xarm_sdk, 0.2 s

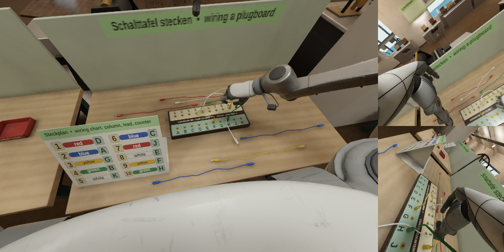R 516 -285 974, 29 -2 -96, 31 95 7, 12, tips 16 31 122, 18 71 124, 7 47 80, -11 43 71. L 553 -105 1360, 0 0 -100, -100 0 0, 73, tips 9 10 133, 16 -112 134, 6 -47 80, -11 -44 71. Base. Head -10 59. Camera 122 -15 1496, 50 -9 -86, -18 -98 0
right.set_servo_cartesian([516.1, -285.0, 974.5, 175.7, 16.4, 160.7])
right.set_gripper_position(100)
right.move_thumb(16.4, 30.8, 122.4)
right.move_index(17.9, 71.2, 123.8)
right.move_middle(7.0, 47.2, 80.4)
right.move_ring(-10.6, 43.1, 71.4)
left.set_servo_cartesian([553.0, -105.4, 1360.3, 179.9, 0.1, -90.0])
left.set_gripper_position(602)
left.move_thumb(8.7, 10.1, 133.0)
left.move_index(16.4, -112.2, 134.0)
left.move_middle(6.5, -46.9, 80.3)
left.move_ring(-10.5, -43.6, 71.3)
base.move(0.0, 0.0, 0.0)
head.move(-10.4, 59.0)

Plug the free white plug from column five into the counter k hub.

right.set_servo_cartesian([486.1, -298.3, 956.2, 177.2, 7.1, 172.1])
right.move_thumb(16.6, 30.7, 122.3)
right.move_index(17.8, 71.2, 123.7)
right.move_middle(6.9, 47.2, 80.5)
right.move_ring(-10.6, 43.8, 70.9)
left.set_servo_cartesian([552.7, -106.2, 1360.4, 179.9, 0.1, -90.0])
left.set_gripper_position(605)
left.move_thumb(8.8, 9.9, 133.1)
left.move_index(16.3, -112.5, 134.8)
left.move_middle(6.6, -47.5, 80.6)
left.move_ring(-10.4, -43.1, 71.8)
base.move(0.0, 0.1, 0.0)
